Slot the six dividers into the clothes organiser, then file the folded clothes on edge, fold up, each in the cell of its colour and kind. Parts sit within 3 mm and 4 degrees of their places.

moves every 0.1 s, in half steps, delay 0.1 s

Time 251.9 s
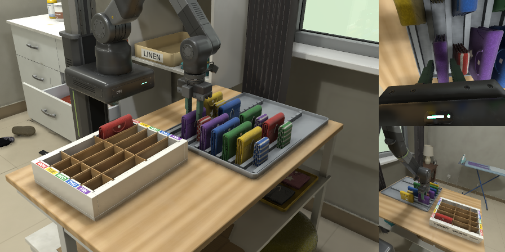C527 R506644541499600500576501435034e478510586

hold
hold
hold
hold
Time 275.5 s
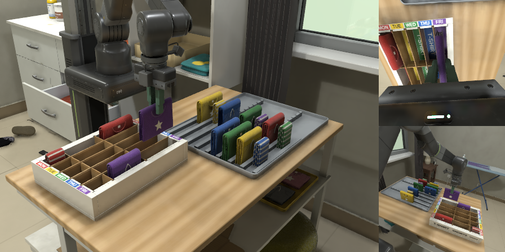C527 R479616491500600500578500438015e457511569

hold
R501498503
R502498505
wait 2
R499498502
hold
R499508502
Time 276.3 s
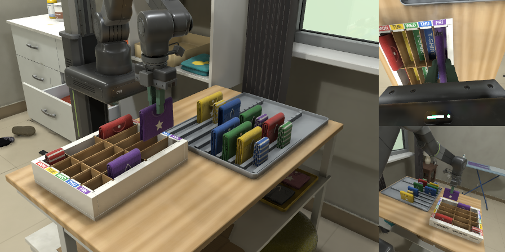C527 R479616491500600500578500438015e458511569

R499526502
R497550501
R497572501
R499582502
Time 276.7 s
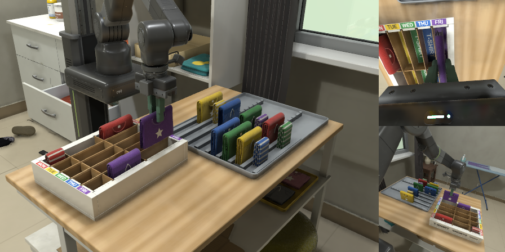C527 R479624491500600500578500438015e459513567

R501580503
R500566504
R498546504
R498524504500500500519
